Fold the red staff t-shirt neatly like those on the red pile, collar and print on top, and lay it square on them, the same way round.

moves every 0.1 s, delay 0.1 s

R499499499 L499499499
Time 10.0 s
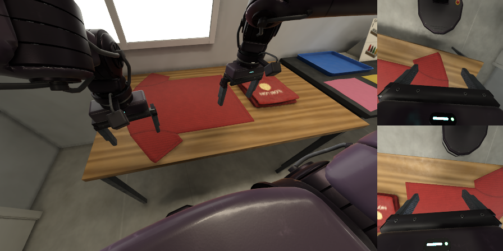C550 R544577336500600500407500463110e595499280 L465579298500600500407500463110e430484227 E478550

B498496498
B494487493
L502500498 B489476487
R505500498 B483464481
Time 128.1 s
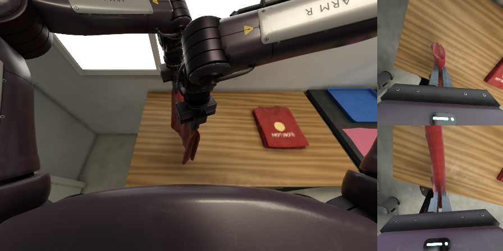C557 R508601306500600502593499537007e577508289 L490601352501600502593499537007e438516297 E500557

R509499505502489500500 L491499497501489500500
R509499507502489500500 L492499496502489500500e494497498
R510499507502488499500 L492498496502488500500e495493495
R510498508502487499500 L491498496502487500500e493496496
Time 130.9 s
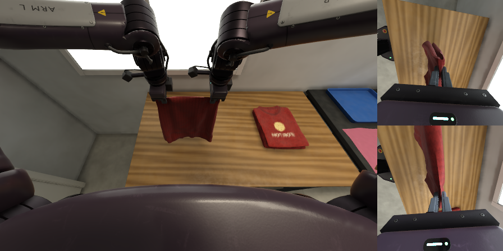C557 R527601339500598521499479598007e585505284 L477601338500598521500479598007e414516289 E500557

hold
R501499499
R501499498
hold
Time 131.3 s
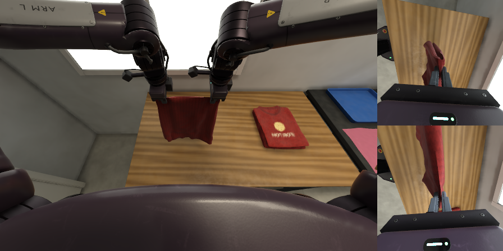C557 R527601339500598521500479598007e585505284 L477601338500598521500479598007e414516289 E500557

hold
hold
hold
hold
hold
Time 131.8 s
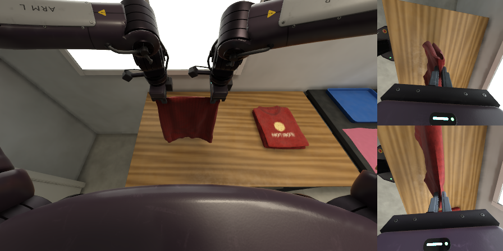C557 R527601338500598521500479598007e585505284 L477601338500598521500479598007e414516289 E500557

hold
hold
hold
hold
hold
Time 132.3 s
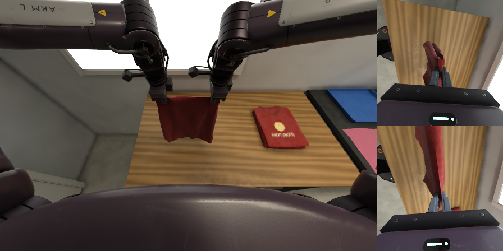C557 R527601338500598521500479598007e585505284 L477601338500598521500479598007e414516289 E500557

hold
B500498500
B500494500
B501489500
B502483500
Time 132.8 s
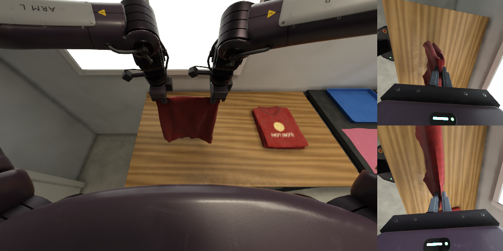C557 R528601338500598521499479598007e585505284 L477601338500598521500479598007e414516289 E500557

L504499499 B502478500
B503473500
B503468500
B504463500
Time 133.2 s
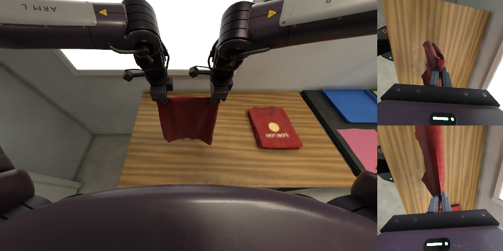C557 R528601338500598521500479598007e584505284 L478601338500598521500479598007e413516289 E500557

B504459500
B504455500
B504451500
B505448500
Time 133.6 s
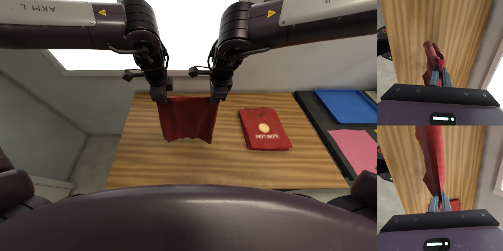C557 R528601338500598521500479598007e583505283 L477601338500598521500479598007e412516289 E500557

B506445500
B506442500
B506440500
B506438500
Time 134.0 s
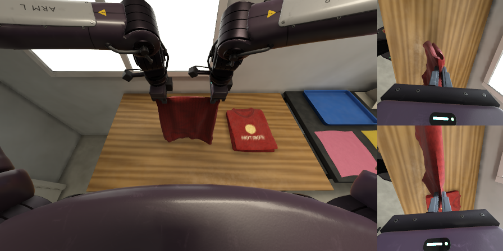C557 R527601338500598521500479598007e582505283 L477601338500598521500479598007e411516288 E500557

B506437500
B506436500
B506436501
B506437501
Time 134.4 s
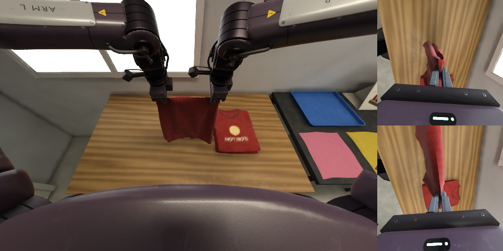C557 R527601338500598521500479598007e581505283 L477601338500598521500479598007e410516289 E500557

R500499499 B506437500
B506438500
B506439500
B506441500
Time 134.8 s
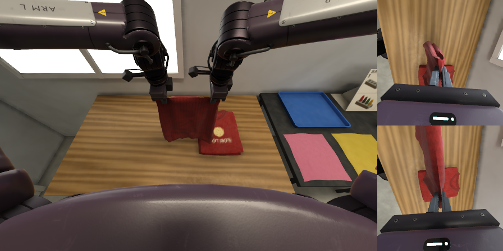C557 R527601338500598521500479598007e581505283 L477601338500598521500479598007e410516288 E500557

B506444500
B505447500
B505450500
B504454500
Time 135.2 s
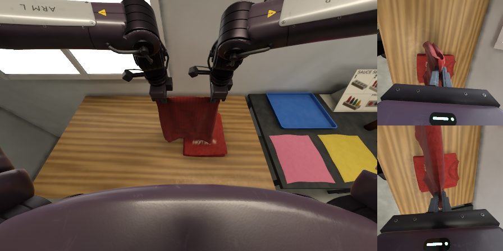C557 R527601338500598521500479598007e581505283 L477601338500598521500479598007e411516288 E500557

B504458500
B504462500
B503467500
B502472500
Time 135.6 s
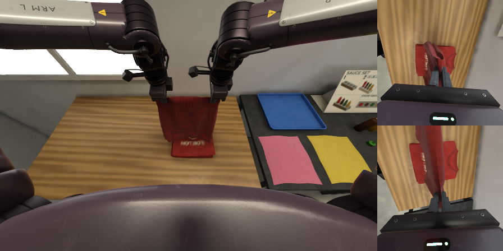C557 R527601338500598521500479598007e582505284 L477601338500598521500479598007e411516289 E500557

B502476500
B502481500
B502487500
B501493500
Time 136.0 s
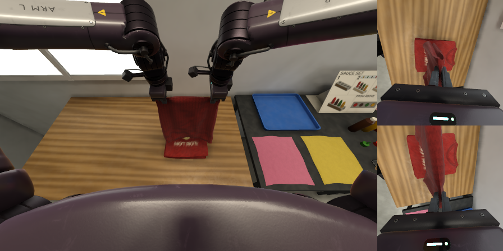C557 R527601338500598521500479598007e583505284 L477601338500598521500479598007e412516289 E500557

hold
hold
hold
hold
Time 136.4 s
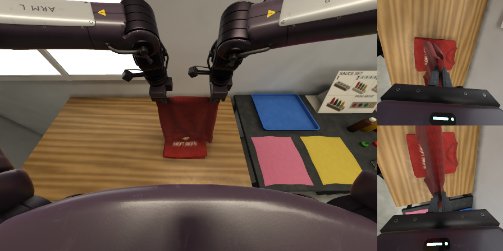C557 R527601338500598521499479598007e585505284 L477601338500598521500479598007e414516289 E500557

hold
hold
hold
hold
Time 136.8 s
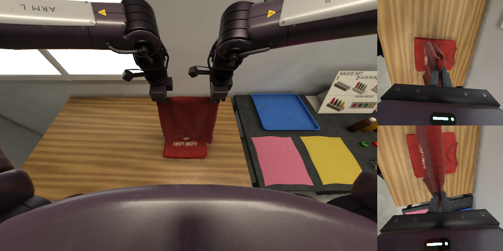C557 R527601338500598521500479598007e585505284 L477601338500598521500479598007e414516289 E500557

hold
hold
hold
hold
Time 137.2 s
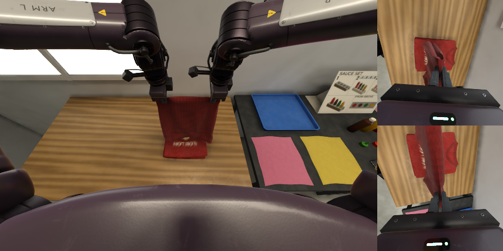C557 R527601338500598521500479598007e585505284 L477601338500598521500479598007e414516289 E500557

hold
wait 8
R499499504501500500500 L500499504501500500500
R498500510502500500500 L499499510502500500500
R498500514503499500500 L498500514503499500500
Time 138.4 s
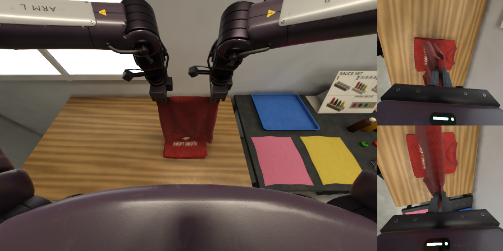C557 R527601339500598521500479598007e585505284 L477601339500598521500479598007e414516289 E500557

R498500517504499500500 L497500517504499500500
R498499520504500500500 L497499519505500500500
R497499522505500500500 L497498521505500500500
R497499523506499500500 L497499523505499500500
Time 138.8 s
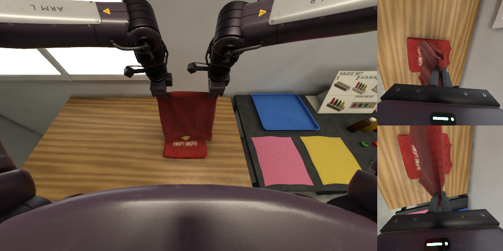C557 R526601347500597526500474597007e582506286 L476601347500596526500474596007e415517290 E500557

R497499524506499500500 L497499525506499500500
R497499526506500500500e491512512 L497499526506499499500e506502504
R497500528506500500500e492514513 L497500527506500499500
R497500528506499500500e489511511 L497499527506500500500
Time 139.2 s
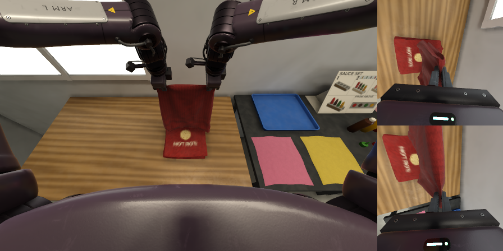C557 R525601359500594534499466594007e579509290 L475601359500594533499467594007e417518292 E500557

R497499528506499500500 L497499527506499500500
R497499527506500500500 L497499527506499500500
R497499526506500500500 L497500526506500500500
R498499525506500500500 L497500525506500500500
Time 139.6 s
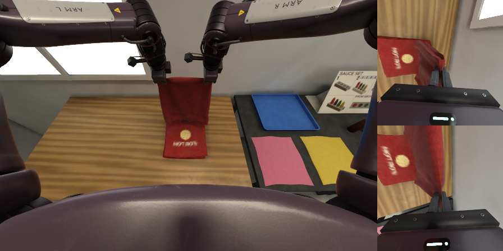C557 R523601372500591541499459591007e574513293 L473601372500591541498459591007e420520293 E500557

R498500524506499500500 L497499524506500499500
R498500523505499500500 L498499522505500500500
R498499521505500499500e488514509 L498499520505499500500
R499500520505500500500e491517510 L499501519505499500500
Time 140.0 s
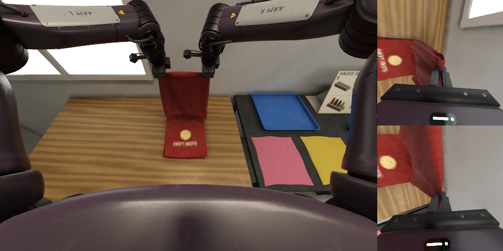C558 R522602384500588548498452588007e569516296 L472602383500588548499452588007e423523296 E500557

R499502519504500500500e491517509 L499502519504500500500
R499503520504500500500 L499502520504500500500
R499503520504499500500 L499503520504500500500
R499504519504499500500 L499505519504500499500
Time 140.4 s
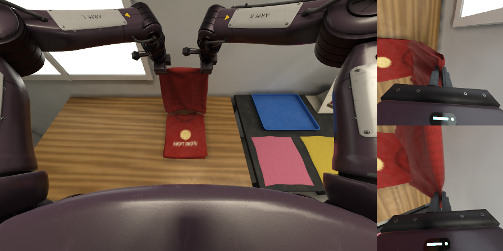C558 R521603394500585553498447585007e566522299 L471603393500585553498447585006e426526298 E500557

R499506518504500500500e489522509 L499506517504500499500e513510507
R499507516504500500500 L498506515504499500500
R501507512503500500500 L500506513503499500500
R501506508 L500507508502500500500
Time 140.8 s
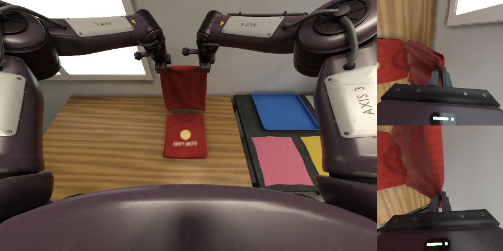C558 R520606402500582557498443582007e562529302 L471606401500582557498443582006e431529300 E500557

R500507504502500500500 L500507504502500500500
R500508501 L500508501
R501510499 L500509499
R501511498 L500510498
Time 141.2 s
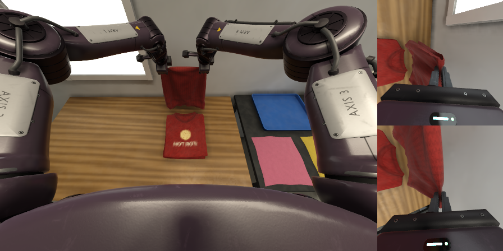C558 R520610406500581559498441581007e560532303 L471610405500581558497442581006e432532301 E500557

R501512498 L500512498
R501512498 L500512498
R500511498 L500511498
R500509497e497514503 L500509498
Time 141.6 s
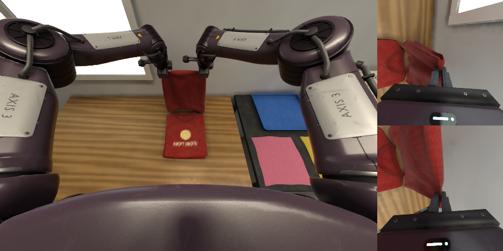C558 R520615406500581559498441581007e560535304 L470615405500581559497441581006e432535302 E500557

R501507497e498515504 L500507497
R502504495e498510502 L500504495e500509503
R501502492500500500500e499505501 L500502492e497509502
R500500488499500500500 L500501487499500500500
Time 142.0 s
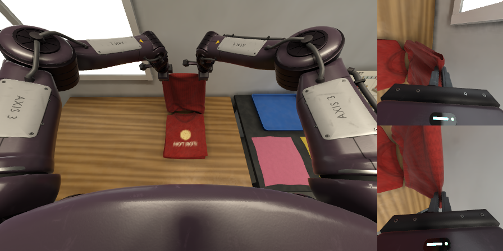C558 R520620405500581559498441581007e561539304 L471619404500581559497441581006e432538303 E500557

R500500483 L500500484
R501501479499500500500 L500500481499500500500
R502501478498500500500 L501501478498500500500
R502500477498500500500 L501500477498500500500
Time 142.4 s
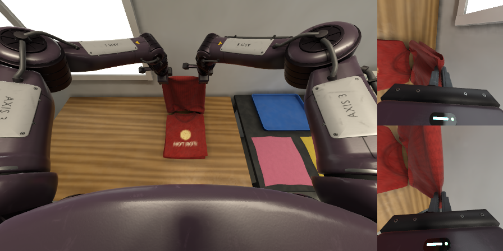C558 R520620399500582557498443582007e565536304 L471620398500582557497443582006e427537301 E500557

R501501477498500500500 L500500477498500500500
R501501478 L500501478
R500502480 L500502479
R500503481 L501504480
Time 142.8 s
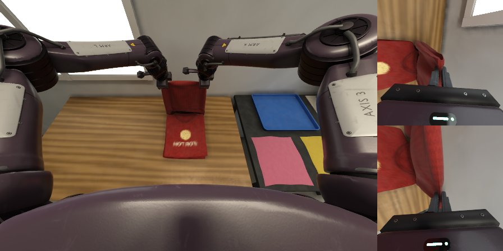C558 R521621390500584555498445584007e571534303 L471621389500584555498445583006e422536300 E500557

R501504481 L501505482e497500499
R501506482 L501506482e498499499
R501508482 L500507482
R502509481 L500508481
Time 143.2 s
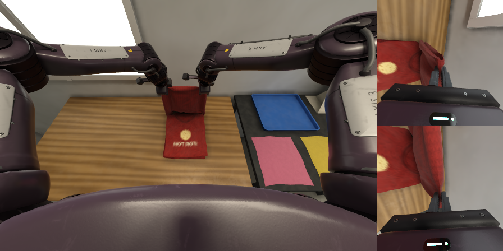C558 R521623382500584555498445584007e574533302 L471623381500584555498445584006e418535298 E500557

R501509481 L501509481
R501510482 L501510482
R501510483 L500510483
R501510484 L500510485
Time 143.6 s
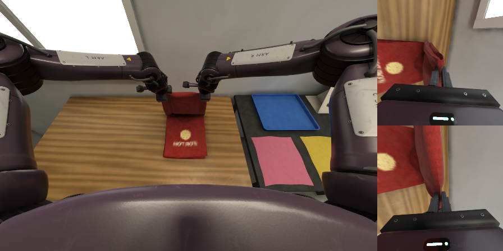C557 R521628374500584555498445584007e577534301 L471628373500584555498445584006e415536297 E500557

R501509486 L501509486
R500508487 L501508487
R500506489500500500500 L501506489500500500500
R501503494 L500503493
